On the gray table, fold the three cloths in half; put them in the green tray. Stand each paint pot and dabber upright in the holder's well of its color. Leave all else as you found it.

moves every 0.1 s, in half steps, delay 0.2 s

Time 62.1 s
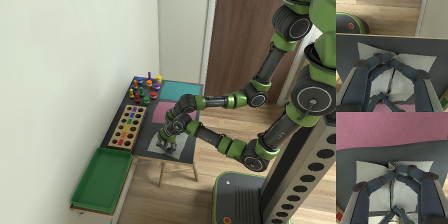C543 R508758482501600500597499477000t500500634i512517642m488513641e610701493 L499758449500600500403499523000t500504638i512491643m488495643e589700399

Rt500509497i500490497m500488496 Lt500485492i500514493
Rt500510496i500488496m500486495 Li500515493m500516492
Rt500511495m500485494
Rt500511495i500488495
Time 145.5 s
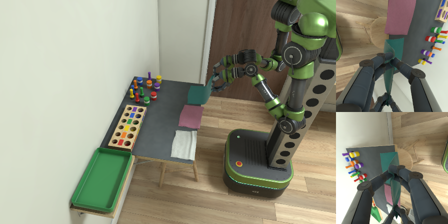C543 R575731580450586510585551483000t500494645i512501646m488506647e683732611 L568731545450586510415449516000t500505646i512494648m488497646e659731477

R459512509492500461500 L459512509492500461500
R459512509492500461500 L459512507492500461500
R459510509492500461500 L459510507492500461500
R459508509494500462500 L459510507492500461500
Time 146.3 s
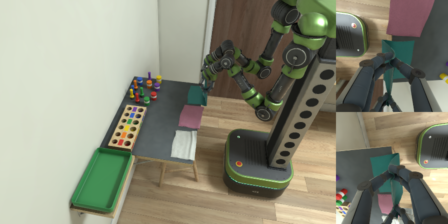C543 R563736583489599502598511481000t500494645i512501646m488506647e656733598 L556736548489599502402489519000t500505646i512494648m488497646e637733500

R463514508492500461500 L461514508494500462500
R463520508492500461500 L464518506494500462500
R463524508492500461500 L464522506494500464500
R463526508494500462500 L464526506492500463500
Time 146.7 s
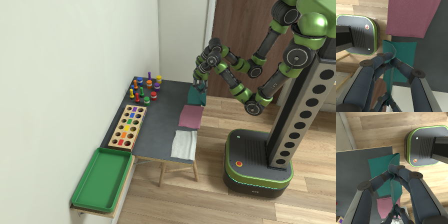C543 R556739584514599497597486481000t500494645i512501646m488506647e637728595 L549739549514599497403514519000t500505646i512494648m488497646e620728509

R466528507494500464500 L466528505492500463500
R470530507494500464500 L470530505492500463500
R474530506492500465500 L472532504494500464500
R478530505493500466500 L477530503493500466500
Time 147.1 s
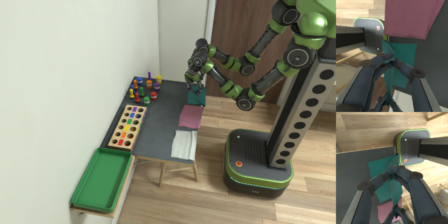C543 R551744585535594494592465482000t500495645i512501646m488506647e624723595 L544744550535594493408535518000t500505646i512494648m488497646e609723513

R481530504493500470500 L481530504495500468500
R485528505494500472500 L485528503494500472500
R487526503495500476500 L487526501495500476500
R491522504497500479500 L491522502496500481500
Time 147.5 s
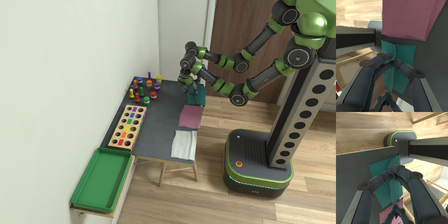C543 R548748585550586490584449484000t500495645i512501646m488506647e617719596 L541748551550586490416551517000t500505646i512494648m488497646e602719516

R494520501498500483500 L494520501498500483500
R496516501497500487500 L496516501499500487500
R498512502498500489500 L496512499498500489500
R500508502
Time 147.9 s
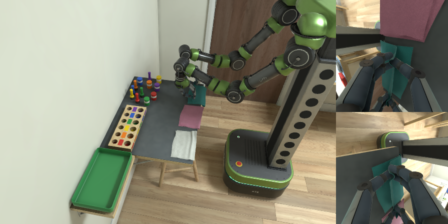C543 R546752586560579488577439485000t500495645i512501646m488506647e611715596 L539752551560579488423561515000t500505646i512494648m488497646e596715517

hold
hold
L502500498
hold
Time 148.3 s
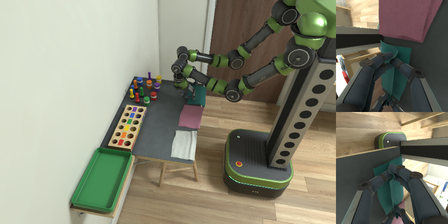C543 R546753586563577488575436485000t500495645i512501646m488506647e609713597 L539753551563577488425564515000t500505646i512494648m488497646e594714518

hold
R501498496 L501498496
R500498492 L502498492
R498498489 L503498488
R498498489 L503498488
hold
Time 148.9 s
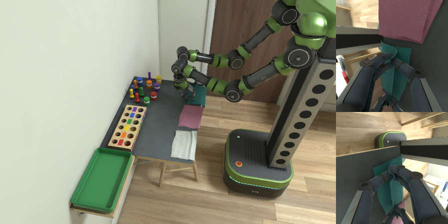C543 R545753585563577488575436485000t500495645i512501646m488506647e609713596 L539753550563577488425564515000t500504646i512494648m488497646e594714518

hold
hold
L502498498
hold
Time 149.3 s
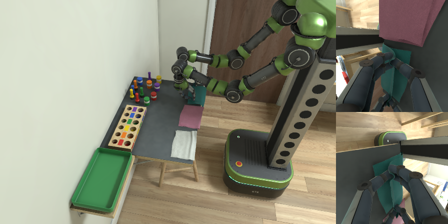C543 R545753584563577488575436485000t500495645i512501646m488506647e608713596 L539753549563577488425564515000t500504646i512494648m488497646e594714517

hold
R502496500t500528482i500479487m500476486 Lt500470480m500522487
R502494500t500516490i500491493m500487492 L502496498t500483488i500516490m500510493
R502492500t500491499i500514500m500509498 L502492498t500509498i500492498m500488500
R502492500t500479501i500525501m500522500 L502490498t500521500i500478499m500477501
R500490500t500471501i500532501m500526500 L500490500t500530501i500476499m500469501
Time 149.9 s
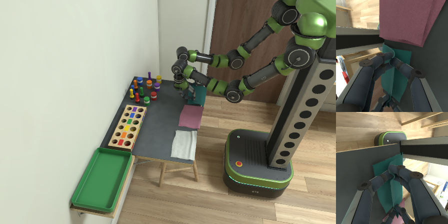C543 R545753584563577488575436485000t500495644i512502645m488507647e608713596 L539753549563577488425564515000t500505645i512493648m488497646e594714517

R498490500t500474502i500526501m500522501 L498488502t500526502i500477500m500475501
R494488501500500502500t500487500i500513500m500511500 L493488503500500502500t500514501i500488500m500487500
R491488502501500504500 L491488502501500504500t500504500
R487488503501500506500 L487490503
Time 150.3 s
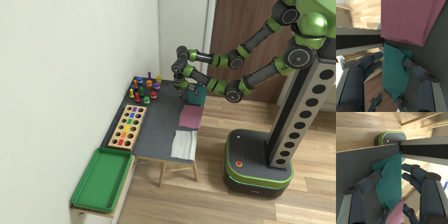C543 R545752584563577488575436485047t500467645i512531646m488531647e608713596 L538752549563577488425564515046t500532646i512470646m488469647e594714517

R483488504501500506500 L483488502501500506500
R476486505502500509500 L476486505502500509500
R474484506502500511500 L474484504502500511500
R478482505503500513500 L476482505503500513500
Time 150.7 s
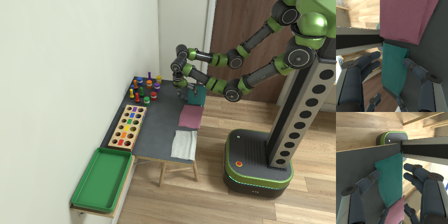C543 R542750585561579488577438485050t500466645i512533646m488533647e607712596 L536750549561578488423562515050t500534646i512467647m488467647e593713518

R485480505503500515500 L481478504503500515500
R488474506503500521500 L487474505503500521500
R492470506506500528500 L488470506506500528500
R499470504507500534500 L495472505507500534500
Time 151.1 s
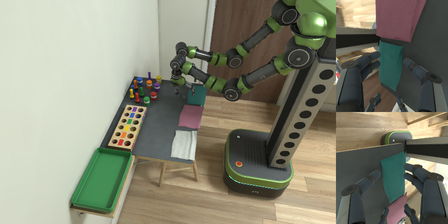C543 R538747586555583489581444484050t500466645i512533646m488533647e606711596 L532747550555583489419556516050t500534646i512467647m488467647e592712518

R504474501508500539500 L502474502507500541500
R511478498509500543500 L511480498507500543500
R517482498509500543500 L517482498509500543500
R523486497509500543500 L521484497509500543500
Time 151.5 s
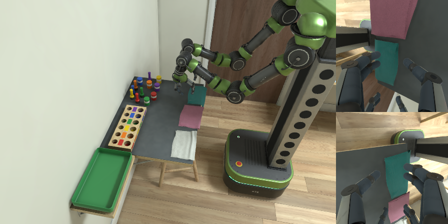C543 R537743586538592493591461482050t500466645i512533646m488533647e611715596 L530743551538592493409538518050t500534646i512467647m488467647e596716517

R528486496509500543500 L526486496509500543500
R532488495509500543500 L532488493509500543500
R536488494509500543500 L537488492509500543500
R539490492509500543500 L539490492509500543500
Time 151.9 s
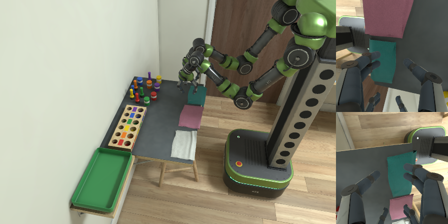C543 R540741586514599497597486481050t500466645i512533646m488533647e623723595 L533741551514599497403514519050t500534646i512467647m488467647e608723513

R541490493509500543500 L541490493509500543500
R543492491509500543500 L543492493509500543500
R543492491509500543500 L543492491509500543500
R543494491509500543500 L543494491507500543500
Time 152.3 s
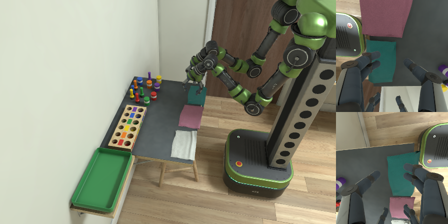C543 R545740585489599502598511481050t500466645i512533646m488533647e639729595 L538740550489599502402489519050t500534646i512467647m488467647e622730507

R543496493509500543500 L541496491509500543500
R541498493507500543500 L541498491509500543500
R541498493508500545500 L541500491508500545500
R541502493508500545500 L541502491508500545500
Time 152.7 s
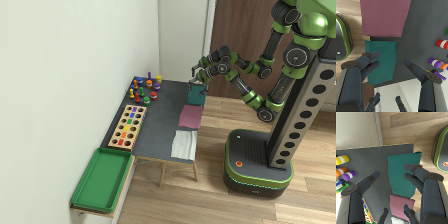C543 R552739584463593508591538482050t500466645i512533646m488533647e662733599 L545739548463593508409462518050t500534646i512467647m488467647e643733495

R543506491509500543500 L543504491508500545500
R545510492509498543500 L545510492509500543500
R547516490509498543500 L547516492509500543500
R547522490509498543500 L549522493509500543500
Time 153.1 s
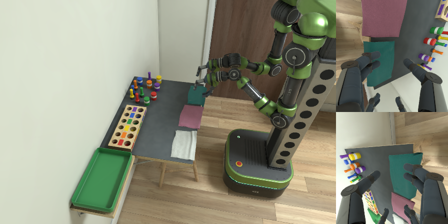C543 R557739583444582512580557483050t500466645i512533646m488533647e675733604 L550739547444582511420443515050t500534646i512467647m488467647e654733485

R549526491509500543500 L549526493508502545500
R547530490508500545500 L547530492508502545500
R545532490508498545500 L545532492508502545500
R541534491508498545500 L543534493508502545500
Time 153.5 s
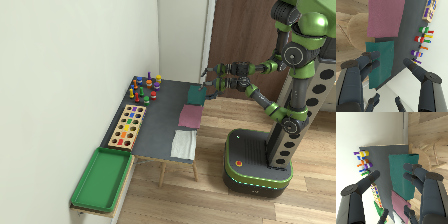C543 R566743582424563516562577487050t500466645i512533646m488533647e691729616 L558743545424563514438422511050t500534646i512467647m488467647e665728468

R537534492508498545500 L538534494508502545500
R530534493508498545500 L531534497508502545500
R526536494508498545500 L527536498508502545500
R520542492509498543500 L521540499509500543500
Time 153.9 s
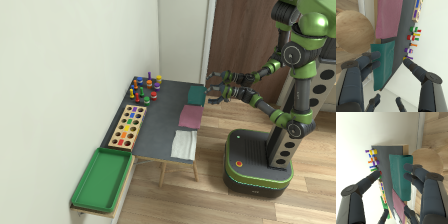C543 R571748580411542518541591492050t500466645i512533646m488533647e694727623 L564748544411542517459409508050t500534646i512467647m488467647e665726461

R518548494507500541500 L518546500509500541500
R513552495508500539500 L515550499508500537500
R511552496507500534500 L513552499507502534500
R509548498506500528500 L509548498506502528500
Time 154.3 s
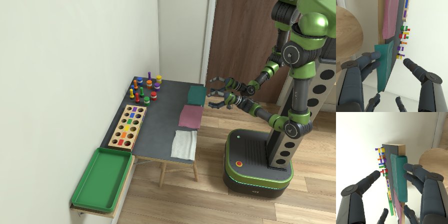C543 R574754580404522519521598496050t500466645i512533646m488533647e691728623 L567754544404522518479402504050t500534646i512467647m488467647e662727462

R506542499505500524500 L506544499505500524500
R502534498504500519500 L504536501504500519500
R502528498503500515500 L502528500503500515500
hold
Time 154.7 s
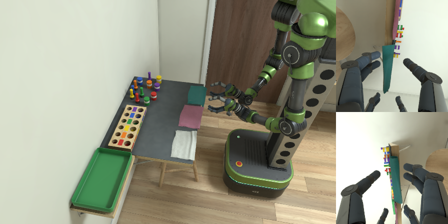C543 R575762579402504520504600499050t500466645i512533646m488533647e684731617 L568762544402504519496400501050t500534646i512467647m488467647e658730470

L500508500
R500502500
hold
hold
